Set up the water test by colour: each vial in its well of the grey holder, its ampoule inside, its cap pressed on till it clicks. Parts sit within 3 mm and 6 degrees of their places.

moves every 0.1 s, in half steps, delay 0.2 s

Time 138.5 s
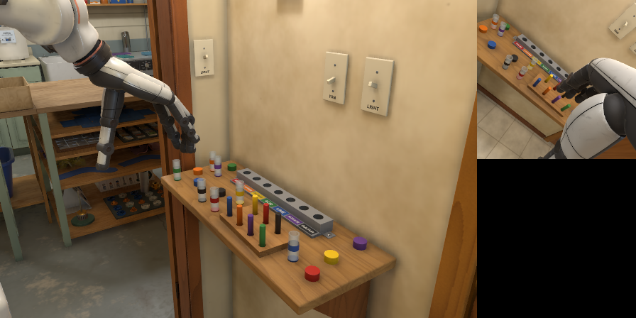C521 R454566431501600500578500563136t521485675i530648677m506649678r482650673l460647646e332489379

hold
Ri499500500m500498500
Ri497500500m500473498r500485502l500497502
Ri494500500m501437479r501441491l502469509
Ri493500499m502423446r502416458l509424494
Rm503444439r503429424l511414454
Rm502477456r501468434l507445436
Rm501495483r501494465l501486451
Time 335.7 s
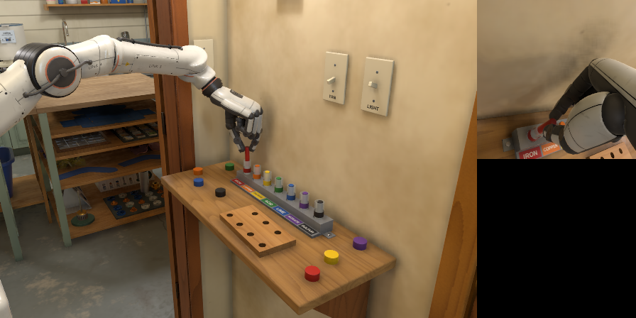C521 R505600532508600500599492487000t522553677i522583678m509564589r485560579l469560572e405529448

R501508498
R499508497
R499508497
R499508497
R499508497
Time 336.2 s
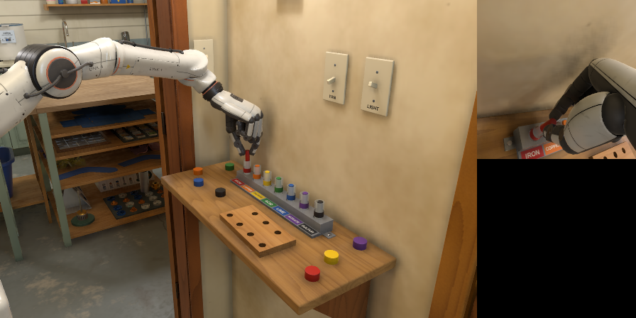C521 R506603532508600500599493487000t522553677i522583678m509564589r485560579l469560572e405530448

R499508497
R499508497
R499508497
hold
hold
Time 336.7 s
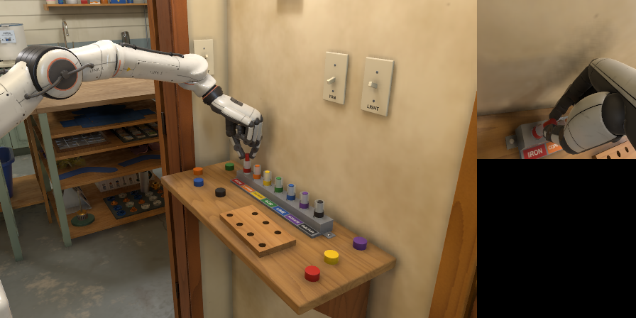C521 R506606532508600500599493487000t522553677i522583678m509564589r485560579l469560572e406530448

hold
hold
hold
R500498496
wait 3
Rt501505498i501495498
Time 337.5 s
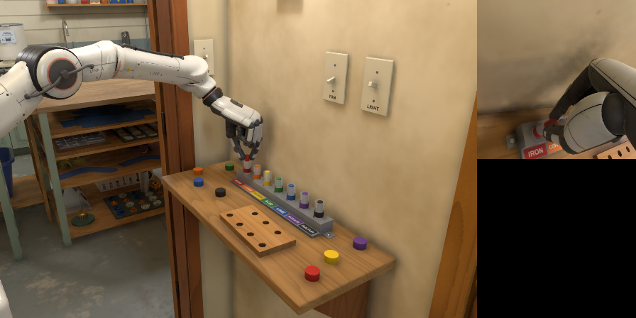C521 R506606532508600500599492487000t522553677i522583678m509564589r485560579l469560572e406530448

R499500497t500501500i500499500
Rt500499500i500501500
Rt500499500i500502500
R502494496t500498500i500502500
R502492496t500497500i499503500
R499486497500498500500t500491500i499507500m500500503r500498503l500499502
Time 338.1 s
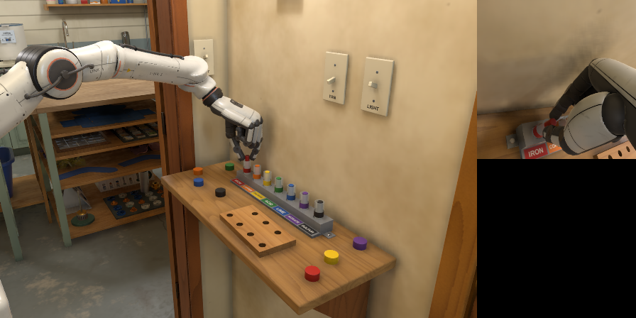C521 R506607532508600500599492487002t522551677i522585678m509564589r485560579l469560572e406530448

R498482499497496501500t500487500i499512500m500498510r500497509l501497507
R496476498495488507500t500484500i499515500m500499507r500499507l500498505
R492478499493478512500i500509500m500496507r500499504l501498507
R483480499489472515500m500498506r500500503l500500504
R476484500489470515500l501500502
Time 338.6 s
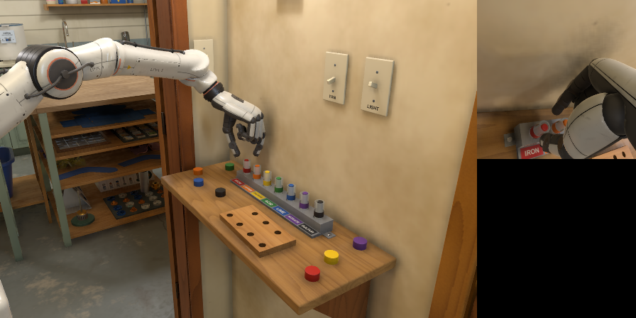C521 R505603532504600497600495494024t521535677i521599679m509562597r485558587l469557578e406530448

R470488500489468515500r500500503l501500502
R466490498492468514500m499501502r500500503l501500502
R463494499494466513500m499501502r500500503
R462496497494466513500m500501502r500500503l500499502
R462500497494466513500m500501502
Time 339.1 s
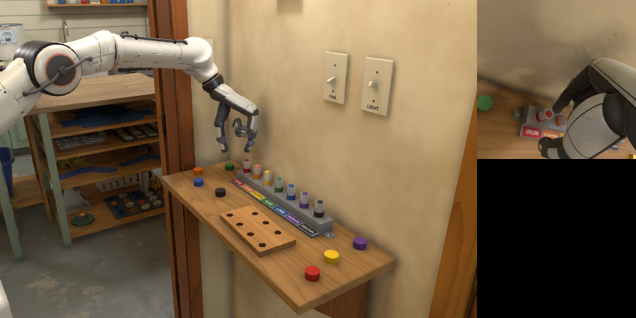C521 R497600532494599487597510524028t521531677i522601679m509560603r486558591l469557583e406528446

R462500497495464511500l501499501
R464500498496466509500
R464500498499464508500
R466504498499464508500
R468504497501464507500
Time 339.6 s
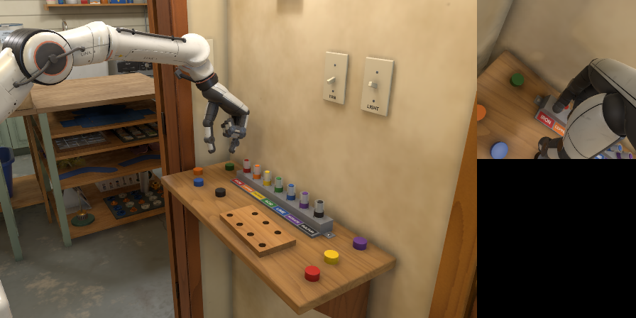C521 R487600531490597479584520551029t521531677i522601679m509561605r486557593l470556585e404522443

R472504499502464505500
R474502500503464503500
R477504503503464503500
R481504505504464502500
R485506509506466501500
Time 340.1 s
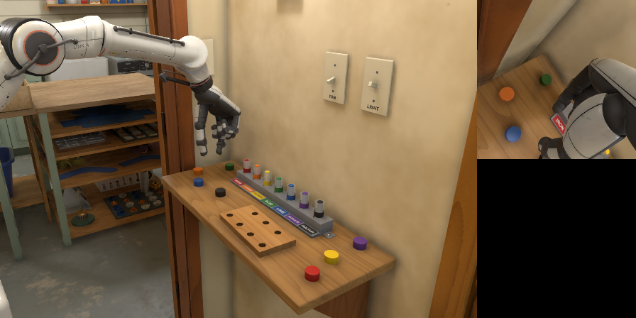C521 R479602532494597475560523577029t521531677i522601679m509561605r486558593l470556585e403517440

R489506510507464499500
R493506512508464497500
R496506514509466495500
R500508515509466493500
R505508519510466491500
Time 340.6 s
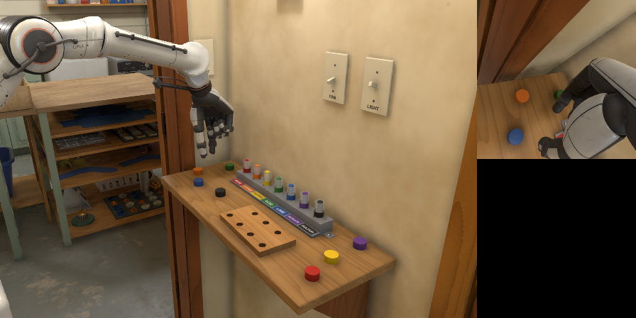C521 R476604536505598479527518595029t521531677i522601679m509561605r486558593l470556585e403516438

R508510523511468490500
R511510524511468490500
R516510524512468488500
R519512528513468484500
R520514528512470481500
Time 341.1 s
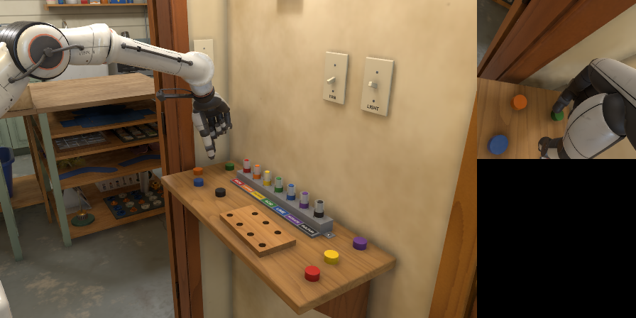C521 R479607543520598492497509600029t521531677i522601679m509561605r486558593l470556585e405519439

R520516530512472481500
R519520528513474480500
R518522525513474480500
R512522518511478481500
R505522513510482482500
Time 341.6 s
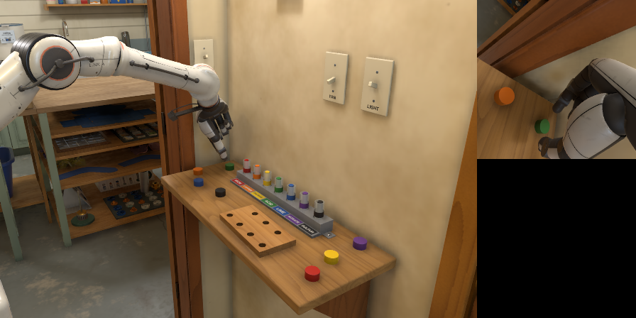C521 R485611553537592510470502595029t521531677i522601679m509561605r486558593l470556585e408524441

R500516504508488486500
R500510500506492492500
R499504497
hold
R499498497500500500500
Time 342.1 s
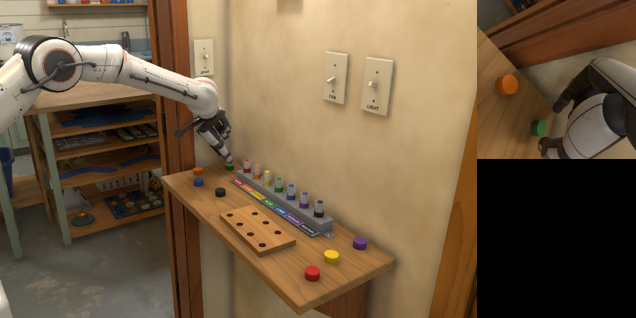C521 R487616556546586521458500591029t521531677i522601679m509561605r486558593l470556585e409525441

hold
R501498498
R504508500
R510520502
R515528506
R517528507
R514524504
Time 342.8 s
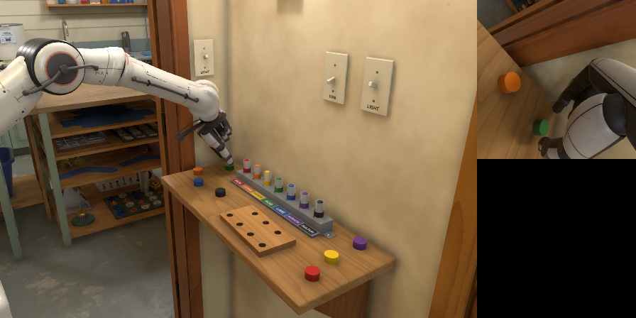C521 R488619557546586521458501591029t521531677i522601679m509561605r486558593l470556585e410527442

R508514501
R503502499
hold
hold
Rt500506500i500493500
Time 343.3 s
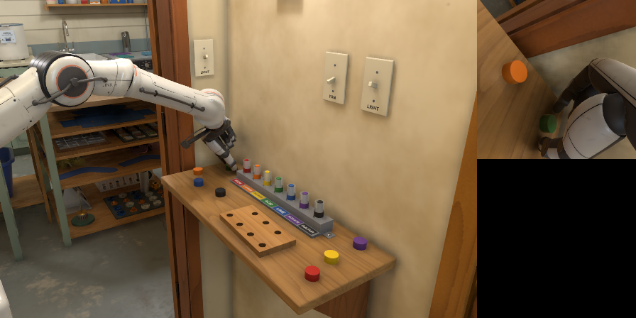C521 R491624558546586521458501591029t521531677i522601679m509561605r486558593l470556585e413533444

hold
Rt500506500i500493500
Rt500505500i500493500
Rt500505500i500493500
Rt500505500i500493500
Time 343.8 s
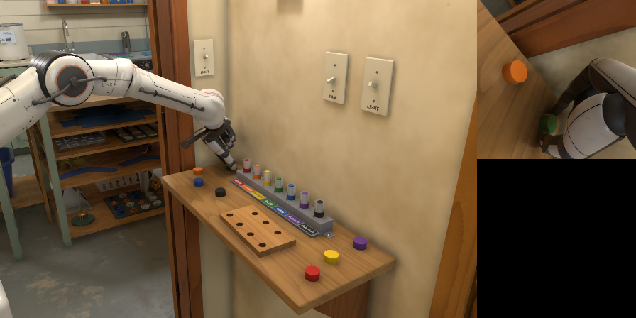C521 R491624558546586521458501591019t522538677i522594679m509561605r486558593l470556585e413533444

Rt500502499
Rt500506498i500493498m500500499r500500499l500500499
Rt501512497i502488496m500500496r500500496l500500496
Rt501516496i502484495m500500495l501500496
R499492497m500500495r500500496l501501496
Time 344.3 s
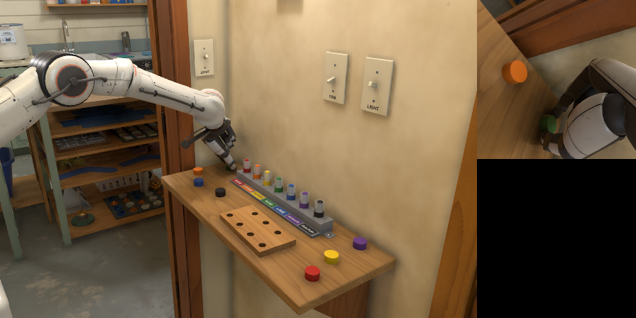C521 R491624558546586521458501591013t521540677i522589679m509561605r486557593l470556585e413533444

R499480497500502500500t501517496m500500495r500500496l501501496
R504460491500506500500m500500496r500501496
R511438481500512500500m500500496r500501496l501501497
R520428463500520500500m500500496r500501496l500501497
R531430448500526500500
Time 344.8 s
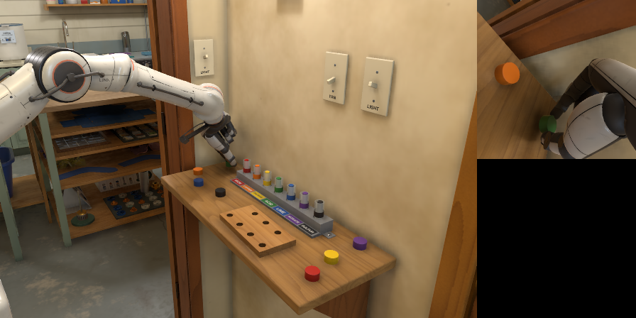C521 R492619557547586519461501592012t521541677i522587678m509562597r486558586l470557578e412531443

R538442436500528500500i503484495m500500496r500501496l500501497
R543452429500530500500m500500496l500501497
R545462426498534499500
R546468424498534499500m500501497r499502498l500501499
R547474422498534499500
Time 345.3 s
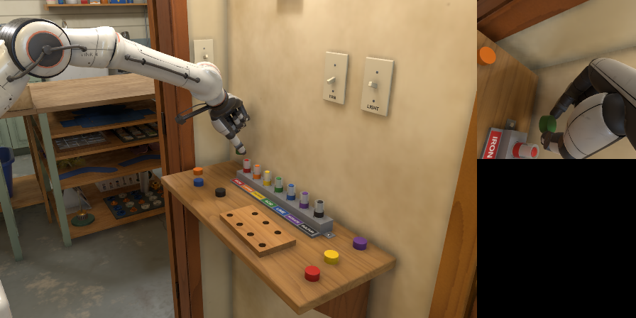C521 R502603541550586508486499599012t521541677i522587678m509562591r486559581l469559573e408517435

R548478423498534499500
R549482421498536499500
R549482421498534499500
R553484418499532497500
R550490419499530497500
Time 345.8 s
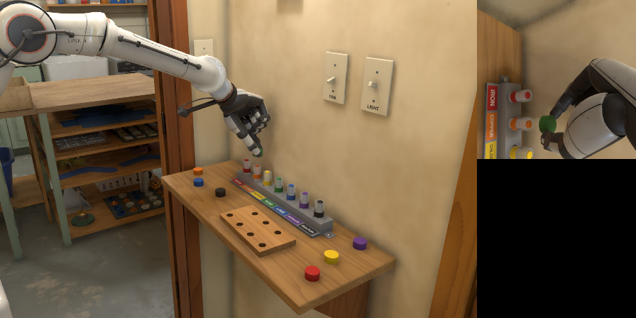C521 R513597521550587493515500599013t521541677i523587678m509563589r486560580l469559572e406510427

R544502428496524498500
R537514440496520498500
R524522458498514499500
R511522481498508499500
R503516493
